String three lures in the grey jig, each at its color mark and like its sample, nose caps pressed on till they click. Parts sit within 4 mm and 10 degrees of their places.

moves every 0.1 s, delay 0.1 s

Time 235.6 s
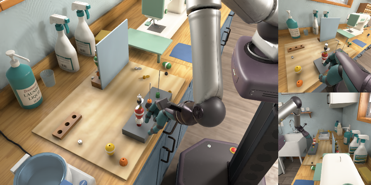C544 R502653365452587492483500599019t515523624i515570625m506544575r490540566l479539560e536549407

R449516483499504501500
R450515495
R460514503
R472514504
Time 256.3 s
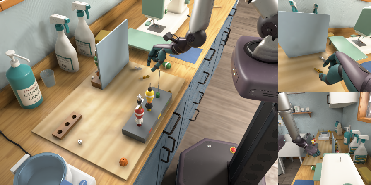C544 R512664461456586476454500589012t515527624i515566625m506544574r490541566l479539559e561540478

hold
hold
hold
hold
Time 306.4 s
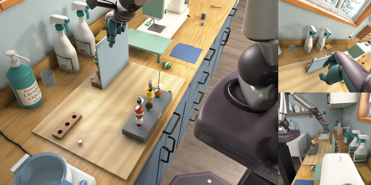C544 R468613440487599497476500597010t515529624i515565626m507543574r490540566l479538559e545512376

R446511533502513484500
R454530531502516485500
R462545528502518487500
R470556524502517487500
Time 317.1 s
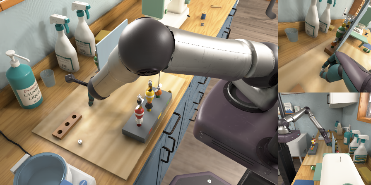C544 R452674419466594504514500599004t515532625i516558626m506543574r490540566l479539559e503559343

R502496500t501509498i501492498m500500497
R504489501500499500500m500500497r500500497l500500498
R512479503499495500500m500500497r500500497l500501498
R525470506497488501500
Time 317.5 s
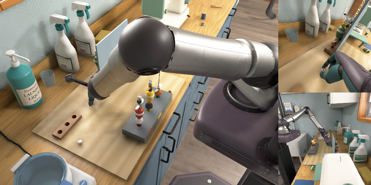C544 R452673419466594504513500599003t515533625i516558626m506543570r490540562l479539556e504557343

R536465509495482501500m500500497r500501498l500501498
R545464511494478500500
R550466512493476500500e521454527
R552468512493475499500e522456534
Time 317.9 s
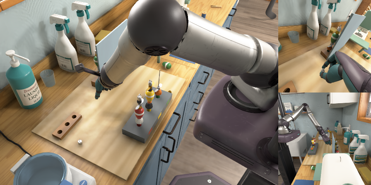C544 R464662422466594492492506600003t515533625i516558626m506544567r490541560l478541554e510544348

R552470511492474499500e523457540
R552470511493474498500
R551469512494474498500
R551468513495474498500
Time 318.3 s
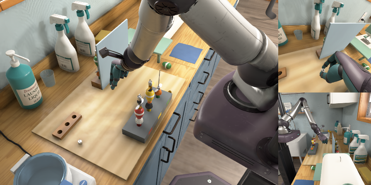C544 R478654425471593479469512594003t515533625i516558626m506544567r490541560l478541554e517531360

R551467513497474499500
R551467513499474500500e536469535
R551467511501474502500e535474527
R551468508503474503500
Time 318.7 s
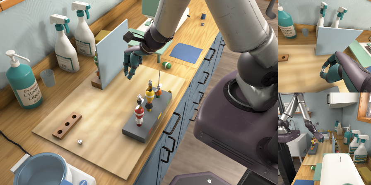C544 R495642429480593469442514580003t515533625i516558626m506544567r490541560l478541554e528521372

R551469504504474505500
R552470501505474506500
R550472498505475507500
R547475496505477507500
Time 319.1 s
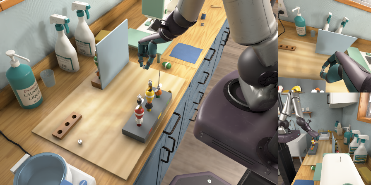C544 R508634430483594469424508565003t515533625i516558626m506544567r490541560l478541554e540515378

R537482493504481506500
R525490491503486504500
R514496491
R507499494501495501500
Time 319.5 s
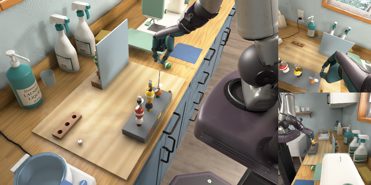C544 R519629428484594470413501549003t515533625i516558626m506544567r490541560l478541554e546512380

hold
hold
Rt502508498m500501499r499501499
hold
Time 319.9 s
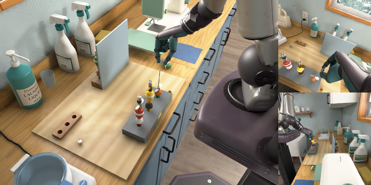C544 R520629427484594470411500546003t515533625i516558626m506544567r490541559l478541554e547512381

hold
hold
R499500495
R497501490
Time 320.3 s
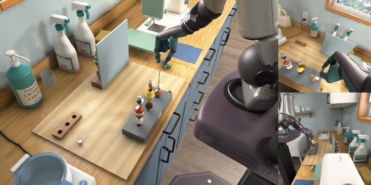C544 R520629427484594470411500546003t516533625i516558626m506545566r490542559l478541554e547512381

R496502486
R496503485
R497505489
R498506494
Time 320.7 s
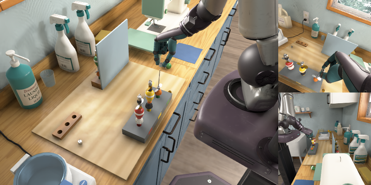C544 R518630423484594470411500546003t516533625i516558626m506545566r490542559l478541554e549511379

R500507498
R501508500
R501511500
R501515500e473512511
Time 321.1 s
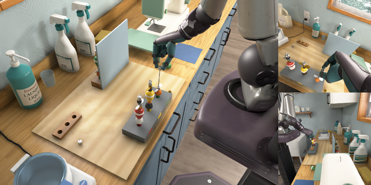C544 R518632422484594470411500546003t516533625i516558626m506545566r490542559l478541554e545512380

R501525500e461521519
R501535500e450530528
R501543500e446538535
R501545500e449542538
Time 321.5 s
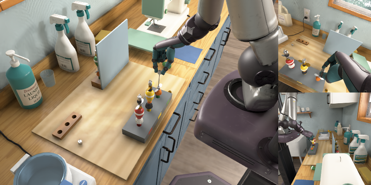C544 R518640422484594470411500546003t516533625i516558626m506545566r490542559l478541554e532520387

R502539500e460538533
R502529500e472530525
R502517499
R502508499
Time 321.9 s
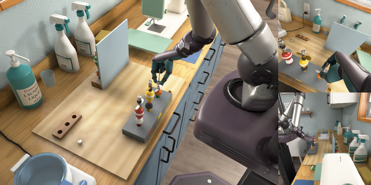C544 R518651422484594470411500546003t516533625i516558626m506545566r490542559l478541554e522529395

hold
hold
R501500500
hold
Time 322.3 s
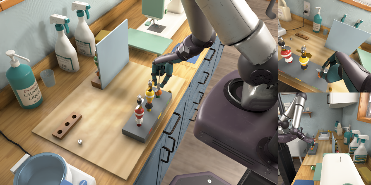C544 R518653422484594470411500546003t516533625i516558626m506545566r490542559l478541554e521530396

Rt501506499i501494498
Rt500502500i500498500
R501498501t500499500i500501500
R503493504500499500500t500497500i500503500
R505487508501497500500t500495499i499505499
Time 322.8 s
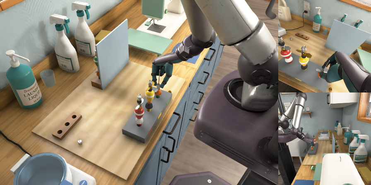C544 R518652422484594470411500546006t516531625i516559626m506545566r490542559l478541554e521530396

R509483517504492498500t500486499i499516499m500500502r500499503l500499502
R513481526507486497500t499491499i499513499r500499505l501498503
R516484533509481496500i500508500m500500502
R517487536511478496500i500501500m500500502r500499503l501499503
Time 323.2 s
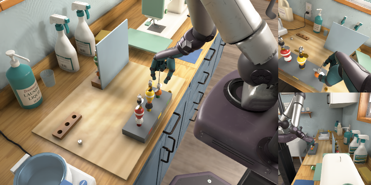C544 R520648427488596473408500538023t515520624i515573625m506545568r490541562l478539556e525527396

R518491537512477497500t500501500m500500502r500500502e500506514
R518493537512476497500m500499504r500500502e498508516
R517495536513476498500m500499504l500500501e497510519
R517496535513477499500l500501501e498510520
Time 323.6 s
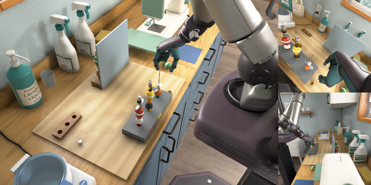C544 R525645439497599483401500515022t515521624i515573626m506544572r490540565l479538559e525528400

R516500534514477500500i500499500m500500502
R515505535515478501500
R515512536516478502500
R515518538516479502500
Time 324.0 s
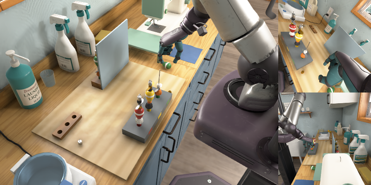C544 R530645450500600498400499491021t515521624i515573626m506543574r490541566l479539559e525532408

R515522538517479503500
R515523536517480504500
R513522531518480506500
R511519526518480507500
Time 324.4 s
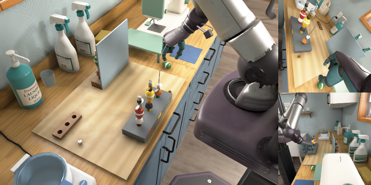C544 R534653464494598517406500467021t515521624i515572626m506543574r490541566l479539559e525539419

R510517522518481508500
R509515519517481509500
R508514517517482510500
R507515515515483509500
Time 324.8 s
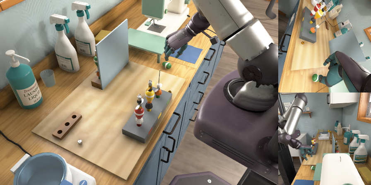C544 R536657470482594530413499451021t515521624i515572626m506543574r490541566l479539559e529545428

R505515512513487508500
R504515508509491506500
R502511504
R502506502503497502500
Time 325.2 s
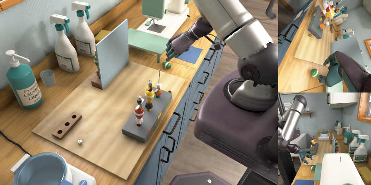C544 R537661474470587538421500439021t515521624i515572626m506543574r490541566l479539559e531550434

hold
hold
R501500499500500500500
hold
